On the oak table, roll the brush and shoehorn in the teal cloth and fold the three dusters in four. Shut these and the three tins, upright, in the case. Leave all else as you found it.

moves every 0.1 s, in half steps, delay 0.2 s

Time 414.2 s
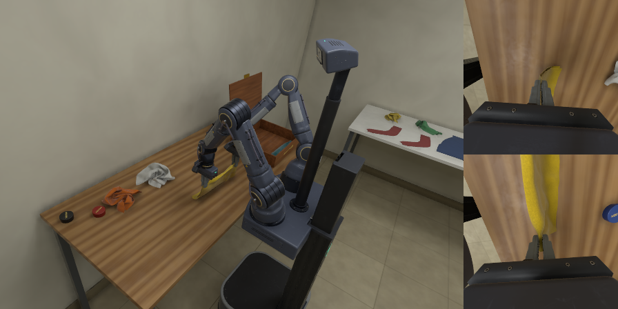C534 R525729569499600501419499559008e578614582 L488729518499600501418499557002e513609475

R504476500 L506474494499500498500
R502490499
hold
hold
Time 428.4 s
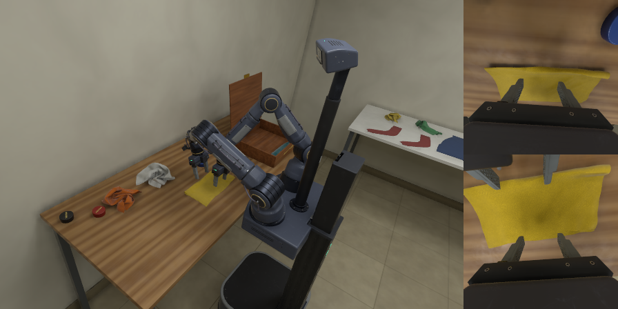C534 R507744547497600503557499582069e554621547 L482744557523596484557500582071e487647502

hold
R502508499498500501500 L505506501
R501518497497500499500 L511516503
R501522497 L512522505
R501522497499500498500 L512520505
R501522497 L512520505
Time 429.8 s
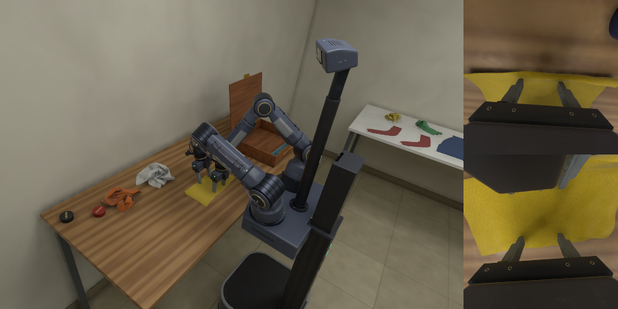C534 R506754545498600501557501582069e547628548 L486754559522596485557500582071e487651506

R503502501 L503502501
R502504499 L504504500
R502504499 L503506498
R500504500 L503506498500500500497
R502504499 L503506498500500500496
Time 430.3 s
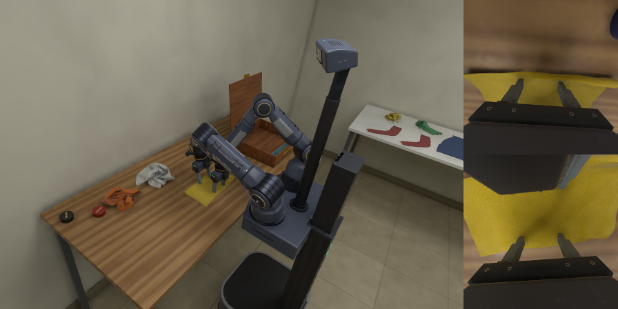C534 R506755545498600501557501582069e547628548 L486754559522596485557500582071e487652506

R502504499500500500491 L503506498500500500490
R503504498 L505508497
R504506500500500500490 L505506497500500500490
hold
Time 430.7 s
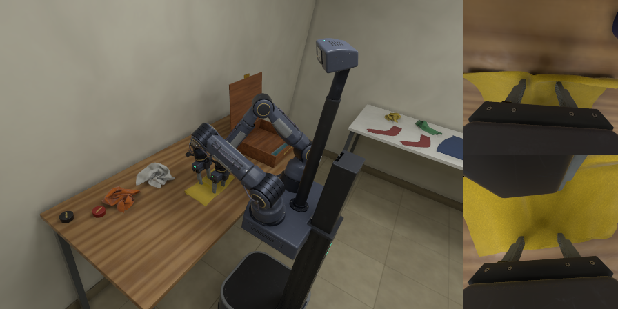C534 R506756545498600501557500582069e546629548 L487755559522596485557500582061e487652506

R505506497 L505506497500500500490
R505506497500500500490
R505504497500500500490 L505506497500500500490
R506504499500500500490 L507504496
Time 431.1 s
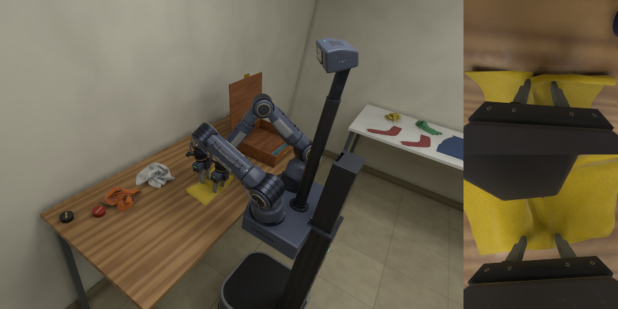C534 R506756545498600501557500582052e546629548 L487755559522596485557500582041e487652506

R506506499500500500490 L506504494500500500490
R506506499500500500490 L504504495499500498490
R508504498500500500490 L505504497499500498490
R506504499500500500490 L506504499500500500490
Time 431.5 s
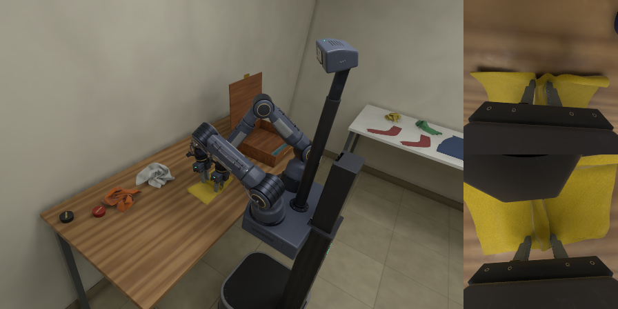C534 R506756545498600501557500582030e547629547 L487755558522596485557500582022e487652506

R506504499499500498490 L506504499500500500493
R506506499499500498490 L505504497500500500493
R506506499500500500490 L505504497
R506504499500500500494 L505506497
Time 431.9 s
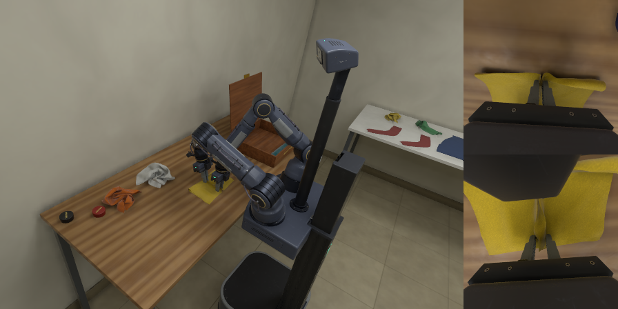C534 R507756545498600501557500582014e547629547 L488755558522596485557500582006e487651506

R506504499500500500494
L503504498500500500490
hold
hold
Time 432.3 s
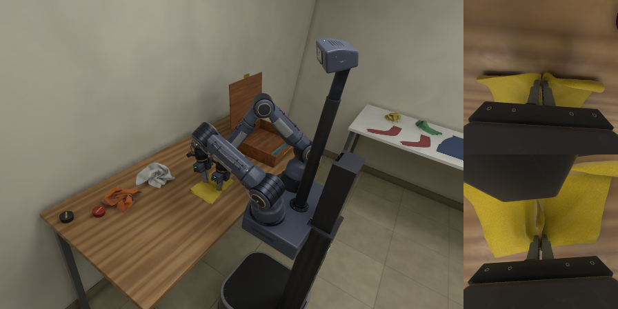C534 R507755545498600501557501582005e547629547 L488755558522596485557500582004e487651506

R504506500499500498490
hold
hold
R504504500
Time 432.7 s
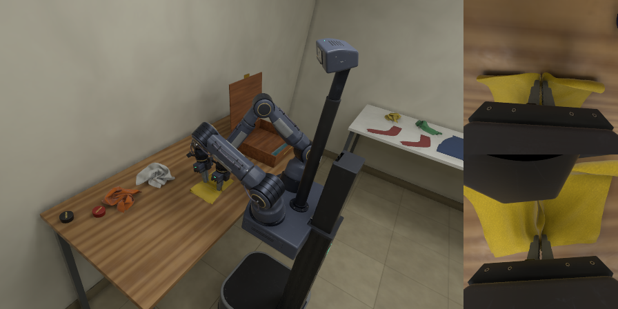C534 R507755545498600500557501582004e547629548 L488755558522596485557500582004e487651506

R504502500 L502502499
L502500499
R504498500 L502498499
R504488500 L502486499
R504476500 L502474499
R503468498 L503466501
R503466498 L501466502
